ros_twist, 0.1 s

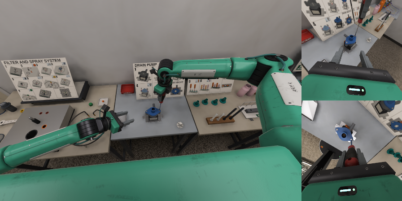R 539 -113 1100, 1 1 -100, 71 -71 0, 33. L 438 90 1074, 48 -72 -50, -83 -56 1, 55. Base. Head -5 53. Camera 130 -6 1621, 60 -6 -80, -9 -100 0

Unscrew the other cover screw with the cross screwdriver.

right_twist: {linear: {x: 0.002, y: 0.008, z: -0.004}, angular: {x: -0.02, y: -0.02, z: -2.03}}
right_gripper: {position: 0.000}
left_twist: {linear: {x: 0.000, y: 0.000, z: 0.000}, angular: {x: 0.00, y: 0.00, z: 0.00}}
left_gripper: {position: 0.055}
cmd_vel: {linear: {x: 0.000, y: 0.000}, angular: {z: 0.00}}
head: {pan: 0.00, tilt: 0.00}
